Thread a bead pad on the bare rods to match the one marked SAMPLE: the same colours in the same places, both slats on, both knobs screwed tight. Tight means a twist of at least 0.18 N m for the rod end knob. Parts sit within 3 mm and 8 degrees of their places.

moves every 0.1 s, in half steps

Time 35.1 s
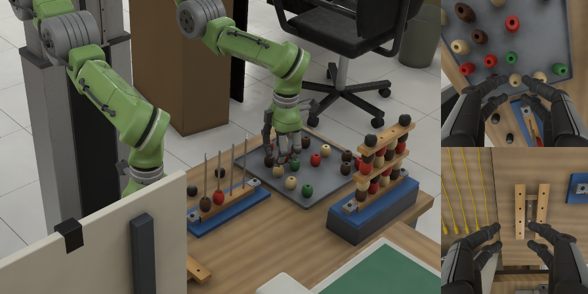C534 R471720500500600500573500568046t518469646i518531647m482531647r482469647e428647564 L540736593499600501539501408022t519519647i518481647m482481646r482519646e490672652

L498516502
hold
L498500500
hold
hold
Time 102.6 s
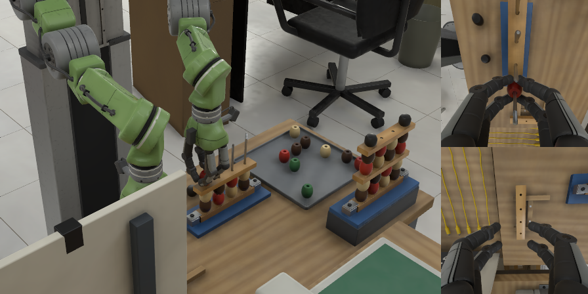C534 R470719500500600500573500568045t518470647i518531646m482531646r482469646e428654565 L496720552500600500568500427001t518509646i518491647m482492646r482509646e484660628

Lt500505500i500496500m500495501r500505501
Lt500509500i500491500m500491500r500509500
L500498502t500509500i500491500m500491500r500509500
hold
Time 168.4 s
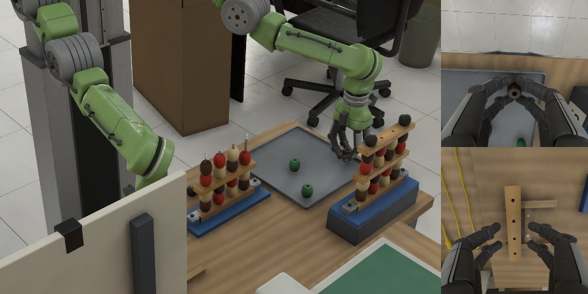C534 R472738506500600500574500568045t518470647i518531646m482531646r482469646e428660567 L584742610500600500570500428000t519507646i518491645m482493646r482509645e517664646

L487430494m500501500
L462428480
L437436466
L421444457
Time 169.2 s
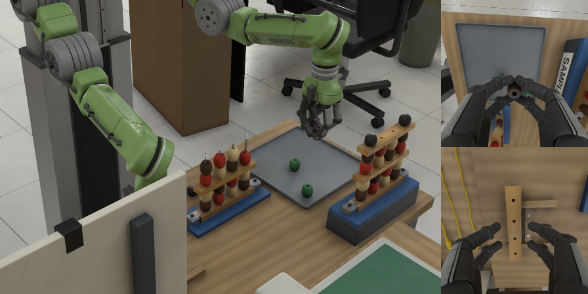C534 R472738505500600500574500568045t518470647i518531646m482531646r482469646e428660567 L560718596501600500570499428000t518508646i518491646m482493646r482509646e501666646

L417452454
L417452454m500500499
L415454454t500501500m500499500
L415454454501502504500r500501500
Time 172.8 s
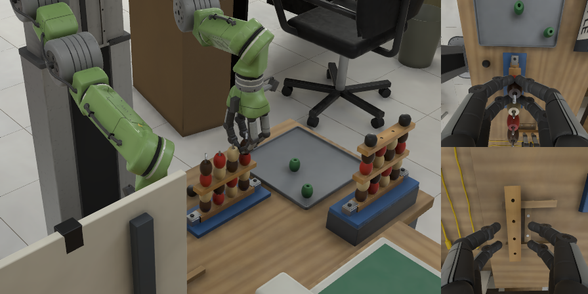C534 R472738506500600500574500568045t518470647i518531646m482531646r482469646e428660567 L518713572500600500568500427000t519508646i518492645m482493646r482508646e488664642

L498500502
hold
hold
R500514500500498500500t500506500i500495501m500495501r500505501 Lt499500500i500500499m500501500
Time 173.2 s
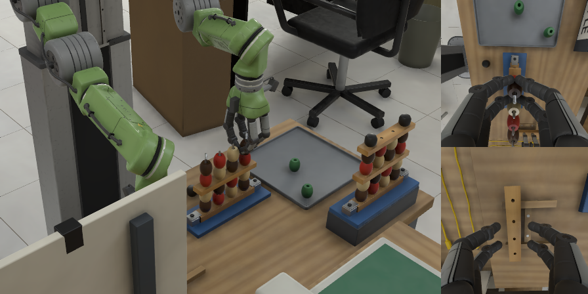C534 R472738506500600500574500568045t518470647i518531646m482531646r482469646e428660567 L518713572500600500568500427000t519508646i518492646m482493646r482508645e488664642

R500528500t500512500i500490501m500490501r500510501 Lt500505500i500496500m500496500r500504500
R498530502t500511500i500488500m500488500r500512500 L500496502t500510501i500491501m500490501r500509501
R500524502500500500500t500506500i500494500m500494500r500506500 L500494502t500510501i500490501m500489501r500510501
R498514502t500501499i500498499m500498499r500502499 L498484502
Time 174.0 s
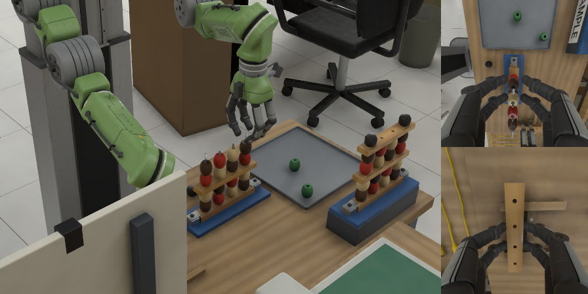C534 R472745505500600500573500568023t518481646i518521646m482520646r482481646e429661566 L521703574501600500568499427021t519519647i518481646m482481647r482519646e489660642

R500496502t500510496i500485494m500486495r500513495 L578508553
R502484502t500511496i500484494m500485495r500514495 L590530562
R503468506500498500500t500512495i500483494m500484494r500515494 L592534561
R507448517500486500500 L590534562
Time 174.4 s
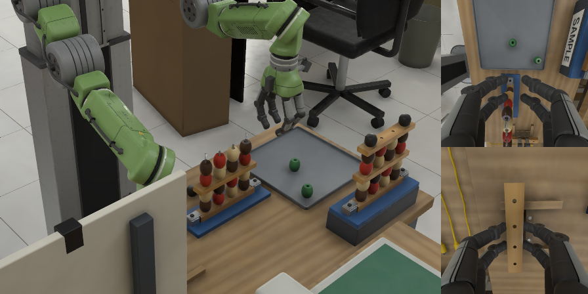C534 R473742506500600500573500569023t518482646i518520646m482520646r482481646e429660566 L539708586500600500568500427021t519519647i518481646m482481647r482519646e493662646

R511432531500476500500 L588532562
R517428542500468500500 L586532560
R521434549500462502500t500513495i500482493m500483493r500516494 L581532557
R521440549500460502500i500481493m500482493r500517494 L569528547
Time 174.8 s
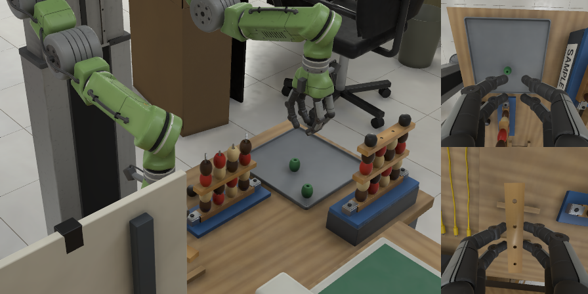C534 R476728513500600500556500583023t518482646i518520646m482520646r482481646e427658573 L558715598499600500568500427021t519519647i518481646m482481647r482519646e500665647

R522442545502460500500 L557522537
R520446543502460500500 L539512526
R518448544502460502500 L521506517
R518450544502460502500 L507502507
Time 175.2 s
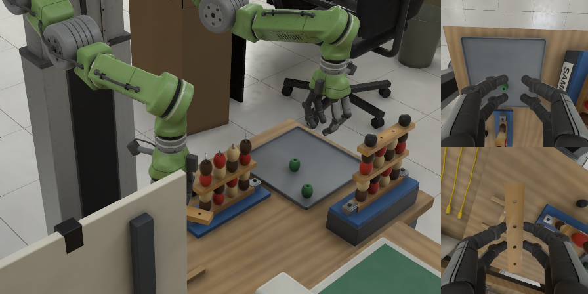C534 R481716523500600500529500596022t518482646i518520646m482520646r482481646e426655578 L567719604500600500568500427021t519519647i518481646m482481647r482519646e504665648

R517450542500460500500
R517452542500460500500
R518454546502460500500
R521460549502460500500 L498498500500502500500
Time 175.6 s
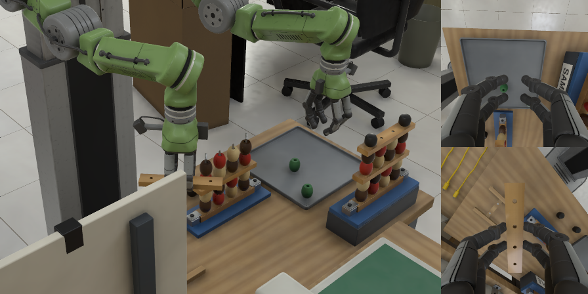C534 R485706532500600500500500600022t518482646i518520646m482520646r482481646e426651582 L567719604500600500568500427021t519519647i518481646m482481647r482519646e504665648

R523466551500460502500
R524474555500462502500 L498498502500500500500
R524480559502462500500
R527488564502460500500
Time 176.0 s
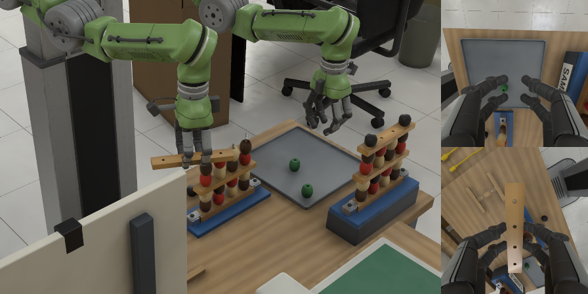C534 R490700543500600500471500596022t518482646i518520646m482520646r482481646e426648586 L567719604500600500568500427021t519519647i518481646m482481647r482519646e504665648

R528496566502460500500 L498498500
R530498568502462500500
R530500570500464500500
R530498566500466500500
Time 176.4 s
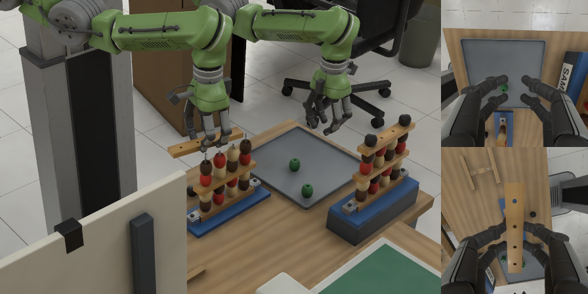C534 R497700558499600500445500583022t518482646i518520646m482520646r482481646e428648590 L567719604500600500568500427021t519519647i518481646m482481647r482519646e504665648

R525498561502470500500
R518498544502480498500
R509500527502490498500
R502498512
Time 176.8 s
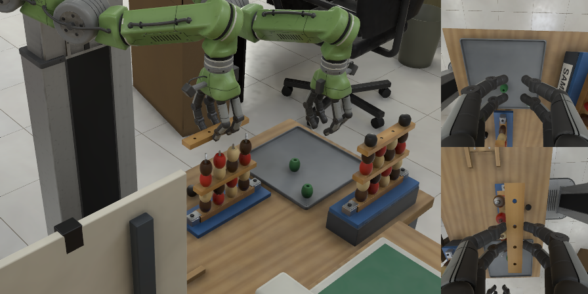C534 R502700568500600500432500574022t518482646i518520646m482520646r482481646e429647592 L567719604500600500568500427021t519519647i518481646m482481647r482519646e504665648

R499498504500498500500
hold
hold
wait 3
R496500499 L496498499
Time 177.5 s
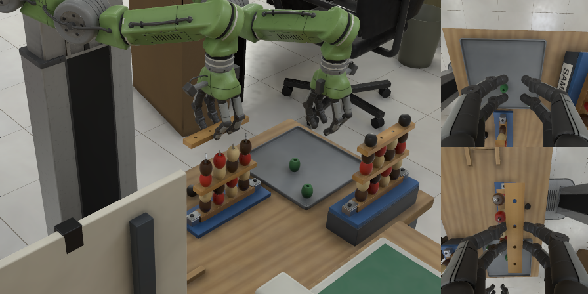C534 R502700568500600500432500573022t518482646i518520646m482520646r482481646e429647592 L567719604500600500568500427021t519519647i518481646m482481647r482519646e504665648

hold
R498498498
hold
hold
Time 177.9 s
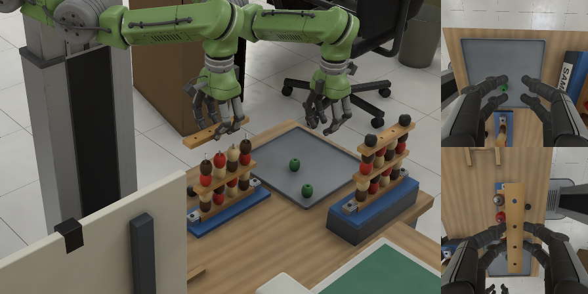C534 R502700568500600500432500573022t518482646i518520646m482520646r482481646e429647592 L567719604500600500568500427021t519519647i518481646m482481647r482519646e504665648

R501500496
R508500488
R517500479500498498500
R524502474
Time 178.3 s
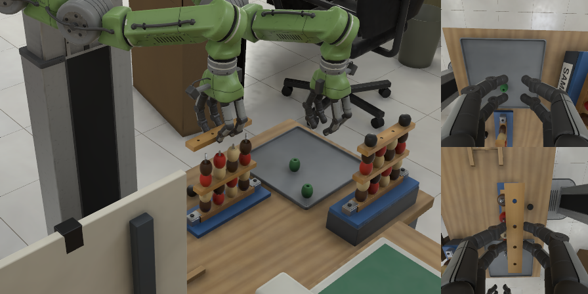C534 R504700565500600500431500573022t518482646i518520646m482520646r482481646e432647590 L567719604500600500568500427021t519519647i518481646m482481647r482519646e504665648

R519504479
R512504486500498500500
R503502493
hold
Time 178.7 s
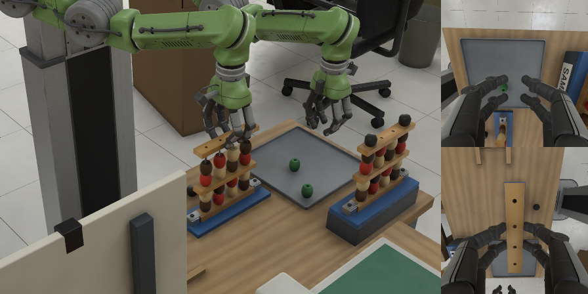C534 R508701562500600500430499572022t518482646i518520646m482520646r482481646e436647588 L567719604500600500568500427021t519519647i518481646m482481647r482519646e504665648

hold
hold
hold
R500504500
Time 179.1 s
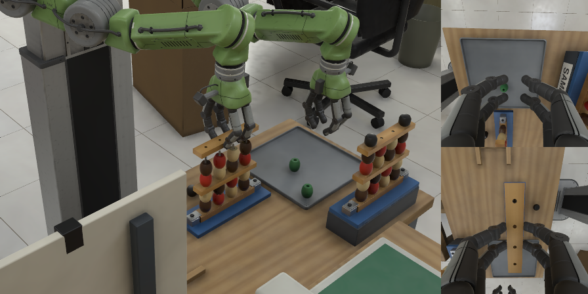C534 R507701562500600500430500572022t518482646i518520646m482520646r482481646e435647588 L567719604500600500568500427021t519519647i518481646m482481647r482519646e504665648

R500508500
R498508502
R496508501m500483494r500516494
R496510501
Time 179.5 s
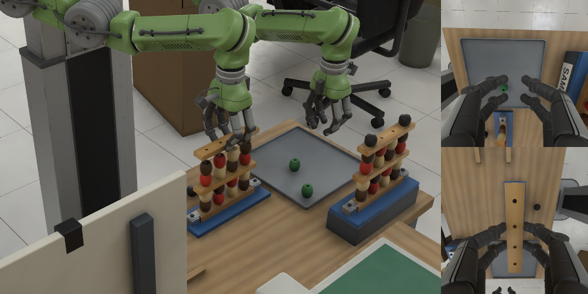C534 R508703562500600500430500572022t518482646i518520646m482520646r482481646e435648589 L567719604500600500568500427021t519519647i518481646m482481647r482519646e504665648

R498510500
R498510500
R498508500500500498500
R498510500
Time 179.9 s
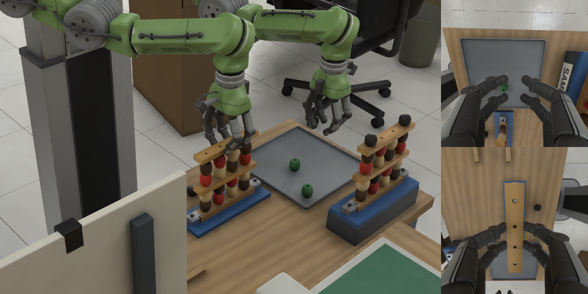C534 R508706562500600500430500572022t518482646i518520646m482520646r482481646e435649589 L567719604500600500568500427021t519519647i518481646m482481647r482519646e504665648

R498510500
R498510498
R498508498
hold
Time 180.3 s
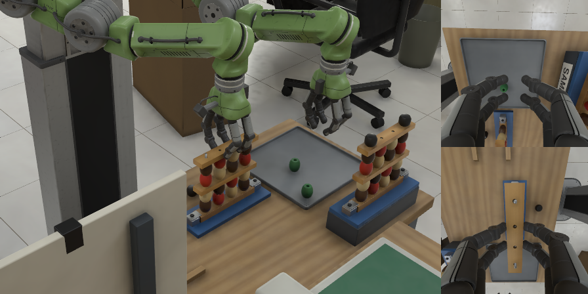C534 R508708562500600500430500572022t518482646i518520646m482520646r482481646e435650589 L567719604500600500568500427021t519519647i518481646m482481647r482519646e504665648

R498500500
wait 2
Rt500507498i500490497m500491498r500508498
Rt500499500i500499500m500499500r500501500
Ri500501500m500501500r500499500
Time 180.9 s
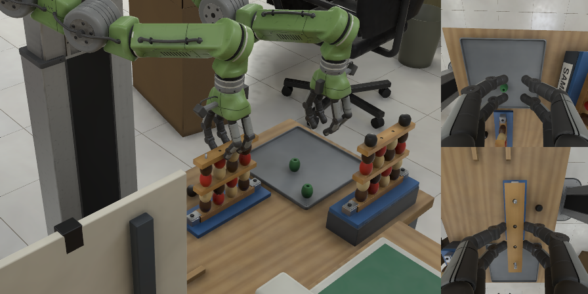C534 R508708562501600500430500572025t518480646i518522647m482521647r482480646e435650589 L567719604500600500568500427021t519519647i518481646m482481647r482519646e504665648

R498498500t500499500i500501500m500501500r500499500
Rt500498500i500502500m500501500r500498500
Rt500497500i500502500m500502500r500497500
Rr500498500
hold
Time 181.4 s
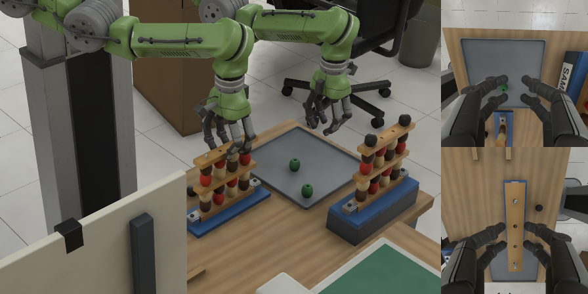C534 R508708562501600500430500572031t518477646i518524647m482523647r482477646e435650589 L567719604500600500568500427021t519519647i518481646m482481647r482519646e504665648

Rt500498500r500499500
Rm500501500
Rr500499500
R498498500r500499500
R498490500
R498478500
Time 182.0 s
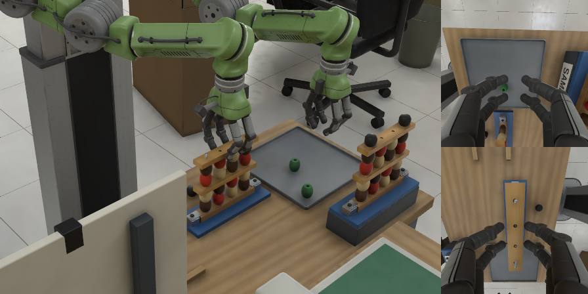C534 R508707562501600500430500572033t518475646i518524647m482524647r482476646e435650589 L567719604500600500568500427021t519519647i518481646m482481647r482519646e504665648

R485466509
R461458523
R436466540
R418486553500502502500
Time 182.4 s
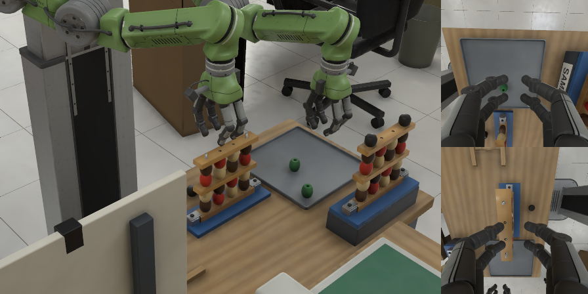C534 R501700566501600500430501572033t518475646i518524647m482525647r482475646e428648592 L567719604500600500568500427021t519519647i518481646m482481647r482519646e504665648

R419520551
R441560537500502502500
R469592520
R489606506502502502500
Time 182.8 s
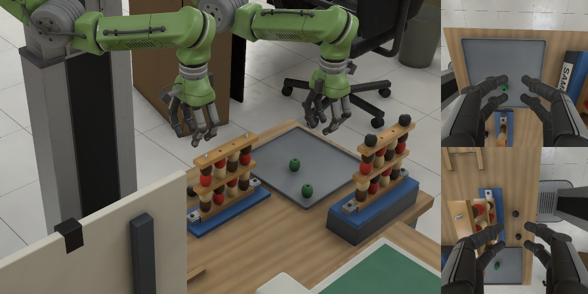C534 R489711574500600499432501573033t518475646i518524647m482525647r482476646e415654597 L567718604500600500568500427021t519519647i518481646m482481647r482519646e504665648

R498606500
R498602500500502498500
R496590503
R496574503500502498500
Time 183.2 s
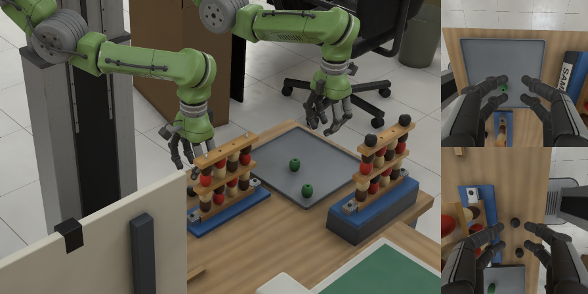C534 R489733574500600500432500574033t518475646i518524647m482525647r482476646e415662597 L567719604500600500568500427021t519519647i518481646m482481647r482519646e504665648

R498552502
R498534500
R498518500
hold
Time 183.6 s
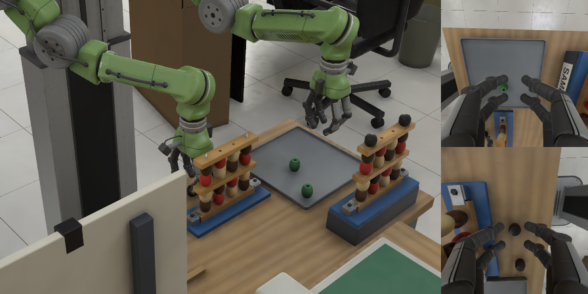C534 R489741574500600500433500574033t518475646i518524647m482525647r482476646e416665596 L567719604500600500568500427021t519519647i518481646m482481647r482519646e504665648

R498500500
hold
hold
R498504500t500505500i500495500m500495500r500504500
R498512500
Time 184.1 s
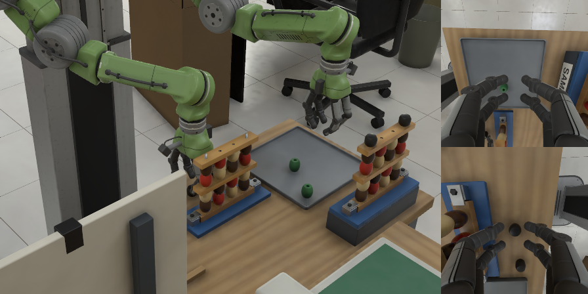C534 R489742574500600500433500574031t518477646i518524647m482524647r482476646e416665597 L567719604500600500568500427021t519519647i518481646m482481647r482519646e504665648

R498516500t500505500i500495500m500495500r500504500
R498516500t500504500i500495500m500495500r500504500
R500514500t500504500i500495500m500495500r500504500
R498514500t500504500i500495500m500495500r500504500
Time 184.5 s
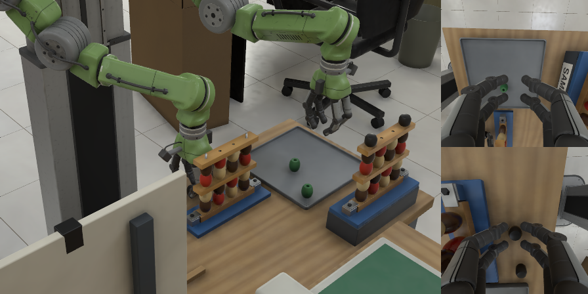C534 R489745574500600500433500574018t518483646i518517647m482517647r482481646e416666596 L567719604500600500568500427021t519519647i518481646m482481647r482519646e504665648

R498510500t500504500i500495500m500495500r500504500
R498506500t500504500i500495500m500495500r500504500
Rt500504500i500495500m500495500r500504500
R498500500t500504500i500495500m500495500r500504500
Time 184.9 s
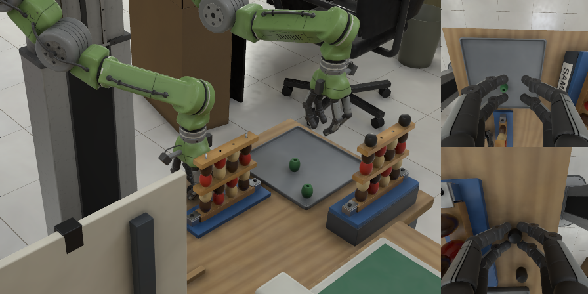C534 R489747574500600500433500574007t518488646i518511647m482511647r482486646e417666596 L567719604500600500568500427021t519519647i518481646m482481647r482519646e504665648

Rt500504500i500495500m500495500r500504500
Rt500504500i500495500m500495500r500504500
Rt500504500i500495500m500495500r500505500
R498498500t500504500r500505500
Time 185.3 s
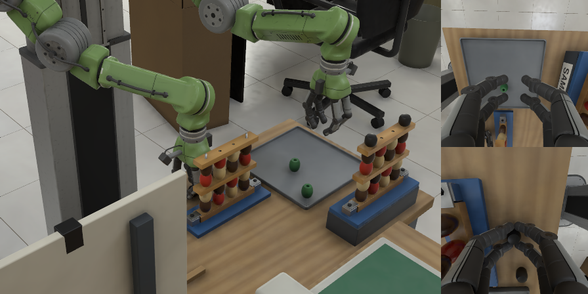C534 R489747574500600500433500574000t518492647i518507647m482506647r482490647e417666596 L567719604500600500568500427021t519519647i518481646m482481647r482519646e504665648

R498486500t500501500i500497499m500498499r500501500
R498470500500496500500t500511495i500483492m500484492r500515493
R498446500500480500500t500520489i500470482m500471482r500528484
R498428498500460500500t500526484i500463474m500465475r500535476
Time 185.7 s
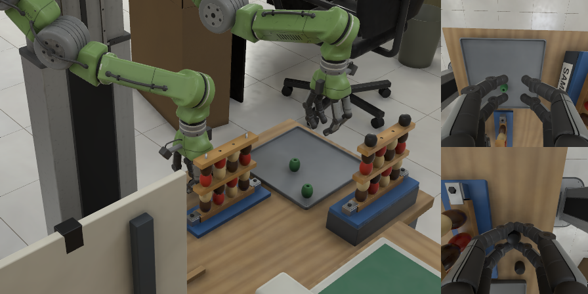C534 R489741574501600500428500570000t519494647i518505647m482503646r482493646e416665597 L567719604500600500568500427021t519519647i518481646m482481647r482519646e504665648

R499424496500440500500r500534477
R501428492498430502500
R503432491498426502500i500465475
R503436491500424500500
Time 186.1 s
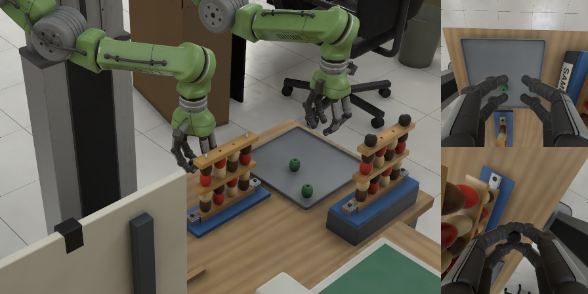C534 R489725572501600500404501528000t519495646i518504647m482503646r482493646e415659596 L567719604500600500568500427021t519519647i518481646m482481647r482519646e504665648

R501440492500424500500
R501440492500426502500
R501440494500424502500
R499442494500424500500
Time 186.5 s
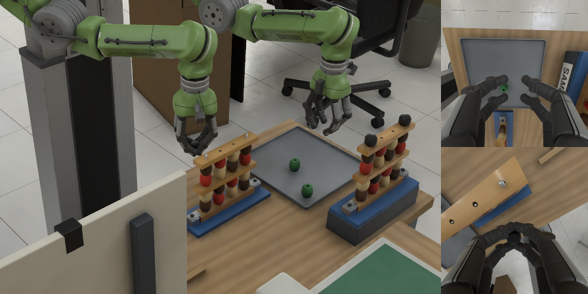C534 R490712571501600500404501473000t519495646i518504647m482503646r482493646e417653596 L567719604500600500568500427021t519519647i518481646m482481647r482519646e504665648

R501444492498426500500e510480496
R502444487498426502500e517492493 Le502498500
R506446479500424502500e522488488
R509452470500424500500e526484485
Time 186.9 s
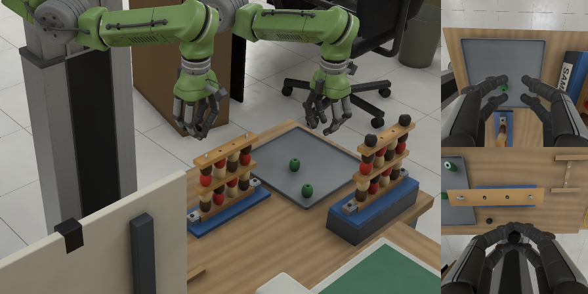C534 R491700568500600500433500426000t519495646i518504647m482503646r482493646e419649595 L567719604500600500568500427021t519519647i518481646m482481647r482519646e504665648

R513466457500424500500e531482480
R517478446500426500500e536482475 Le502504498
R518494442500430500500e536484473
R517508446498438500500e532490474
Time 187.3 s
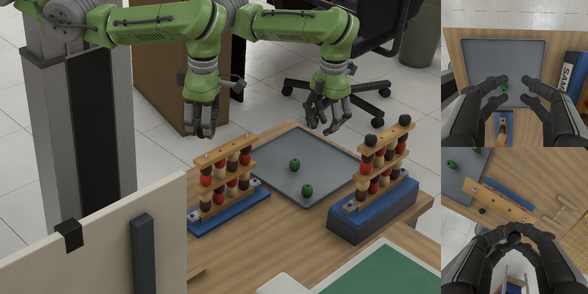C534 R495696557500600501481501402000t519495646i518504647m482503646r482493646e426646590 L567719604500600500568500427021t519519647i518481646m482481647r482519646e504665648

R510514466498456500500e519496482
R504516485500474500500e509504492
R499510496500488498500t500522487i500468478m500469480r500531481
Rt500518490i500474484m500475485r500525486
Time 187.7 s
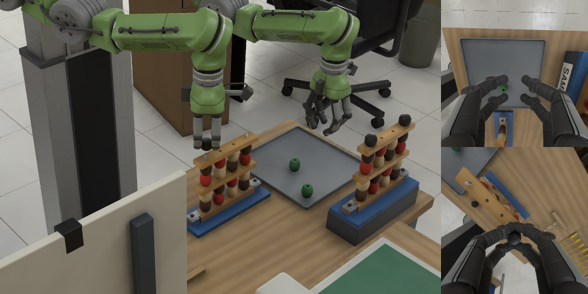C534 R497699552500600500504500400000t519495646i518504647m482503646r482493646e428646587 L567719604500600500568500427021t519519647i518481646m482481647r482519646e504665648

hold
hold
R498506500r500525486
R498512500
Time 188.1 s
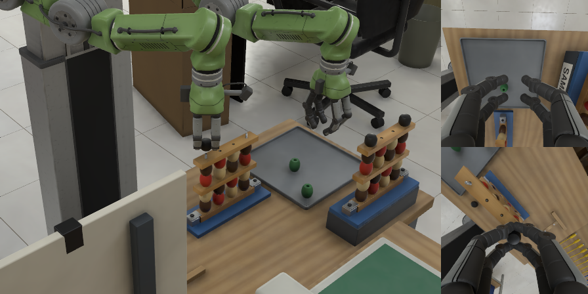C534 R496700552500600500504500400000t519495646i518504647m482503646r482493646e428646587 L567719604500600500568500427021t519519647i518481646m482481647r482519646e504665648

R498514500
R498514500
R496514501
R496510501
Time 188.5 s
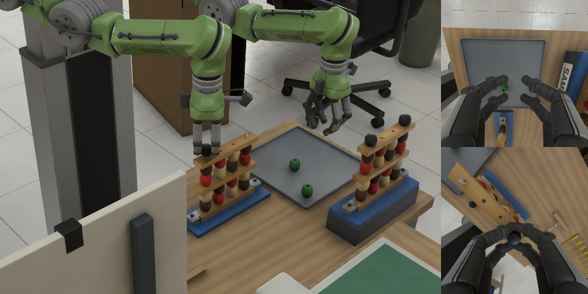C534 R496703552500600500503500400000t519495646i518504647m482503646r482493646e428647588 L567719604500600500568500427021t519519647i518481646m482481647r482519646e504665648

R498508500
R498508502500506500500
R498506502500540500500
R498504502500580500500t499520489i500470481m500472482r500528483
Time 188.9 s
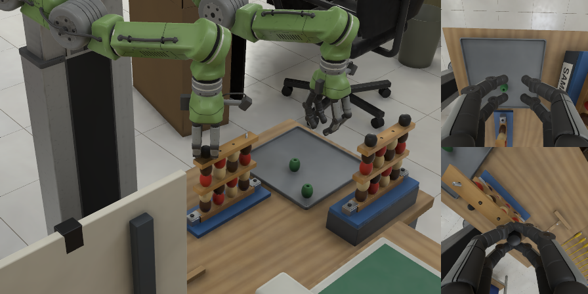C534 R496705552500600500491500400000t519495646i518504647m482503646r482493646e428649588 L567719604500600500568500427021t519519647i518481646m482481647r482519646e504665648

R498500500500606500500t500523487i500467478m500468479r500531481
R498498500500616500500t500525485i500465475m500468477r500532479
R498498502500620498500r500532478
R498498502500620498500m500467476
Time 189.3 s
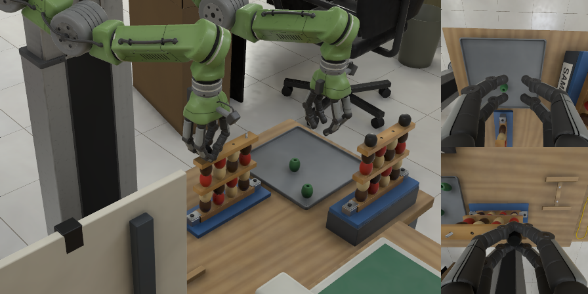C534 R496705552500600500421500439000t519496646i518503646m482502646r482494645e428653587 L567719604500600500568500427021t519519647i518481646m482481647r482519646e504665648

R498498500500620500500
R498498500500620500500
R498498500500620500500
R498496500500620500500
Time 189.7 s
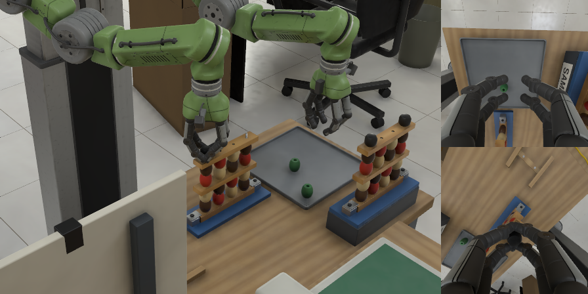C534 R496705552500600500403500523000t519496646i518503646m482503646r482494646e429657587 L567719604500600500568500427021t519519647i518481646m482481647r482519646e504665648

R498496500500622500500
R500496500500620500500
R500496500500620500500
R498496500500620500500
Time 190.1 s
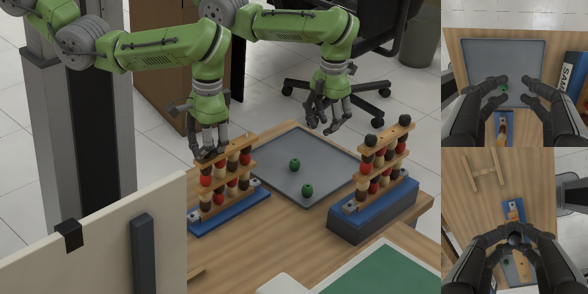C534 R496704552500600500457500590000t519495646i518504646m482503646r482494646e430660587 L567719604500600500568500427021t519519647i518481646m482481647r482519646e504665648

R498498500500620498500
R498498500500620498500
R498498500502620500500
R498498500502620500500
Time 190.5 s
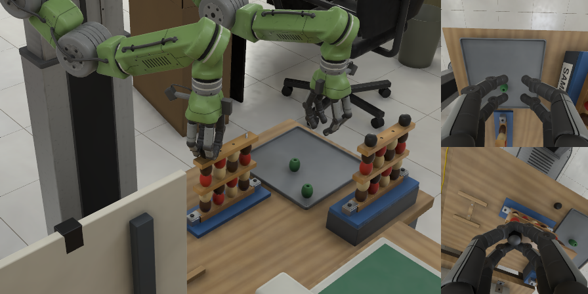C534 R496704552500600500544500590000t519495646i518504647m482503646r482494646e431664586 L567719604500600500568500427021t519519647i518481646m482481647r482519646e504665648

R498498500500620500500
R498498500500620500500e504506497
R498498500502620500500
R498498500502620500500e504500497
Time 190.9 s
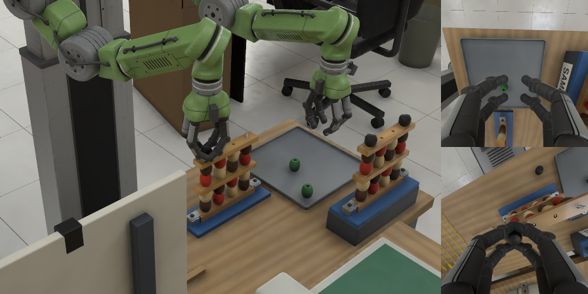C534 R496704552500600500597500523000t519495646i518504647m482503646r482494646e431666586 L567719604500600500568500427021t519519647i518481646m482481647r482519646e504665648

R498498500500620500500e502498500
R498498500500620500500e502498500
R498498500500622498500e502502500
R498498500500622498500
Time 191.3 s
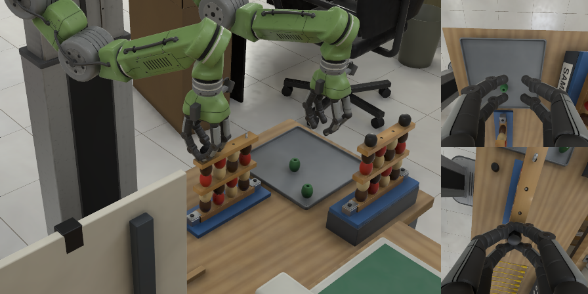C534 R496704552500600500578500438000t519495646i518504647m482503646r482494646e431666586 L567719604500600500568500427021t519519647i518481646m482481647r482519646e504665648

R496498503500620500500
R496498503500612500500
R498498502500570500500
hold
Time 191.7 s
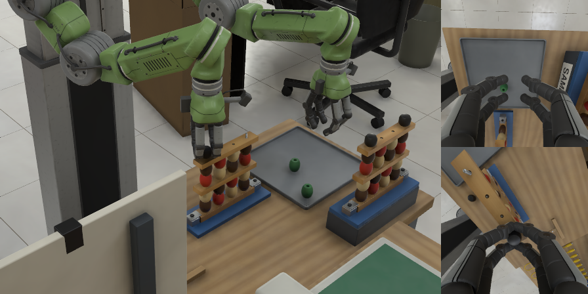C534 R496704552500600500516500401000t519495646i518504647m482503646r482494646e432668586 L567719604500600500568500427021t519519647i518481646m482481647r482519646e504665648

R498498500500504500500t499522487i500468478m500469479r500530481
Rt499517490i500474484m500475484r500524486
hold
Rm500475485r500523487
Rt500511493i500483489m500483490r500516491
